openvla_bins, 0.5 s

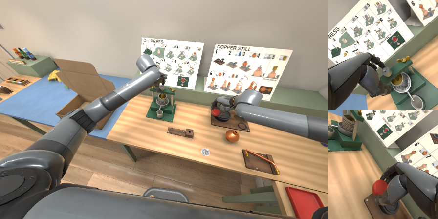R 327 10 681, 0 65 76, -23 -74 63, 44, tips 17 14 124, 26 75 125, 6 74 125, -14 43 56. L -30 -141 694, 0 65 76, -32 72 -62, 31, tips 17 -15 123, 27 -83 125, 6 -44 75, -13 -40 66. Base. Camera 648, 0 -65 -76

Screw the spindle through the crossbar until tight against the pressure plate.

127 127 128 128 128 128 77 128 128 128 128 128 128 128 128 128 128 128 128 127 146 113 128 128 128 79 128 128 128 127 132 128 128 128 128 128 128 128 128 128 127
